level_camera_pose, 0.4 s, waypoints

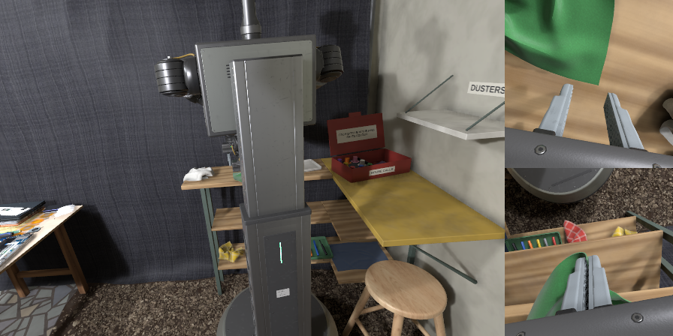R -77 524 1177, 1 100 0, -100 1 -7, 3. L -143 487 1378, 0 100 0, -100 0 -6, 37. Base. Camera 548, -3 36 93, 100 8 0
R481631544501600500400501493003 L464622595500600500400500494037 B500500500

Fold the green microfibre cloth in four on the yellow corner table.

R481631544501600500400501493001 L464626594500600500400500492037
